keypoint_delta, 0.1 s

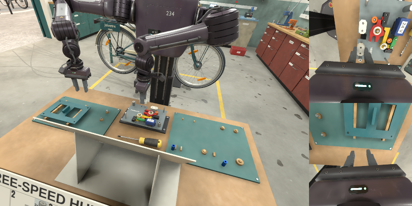R -347 453 663, 0 100 0, -100 0 8, 36. L -22 471 627, 0 100 1, -24 1 -97, 21. Base. Camera 548, 5 61 79, 100 -8 0

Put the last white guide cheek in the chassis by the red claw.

R502500499499499500499499500 L502511499499501505497501495 B500500500
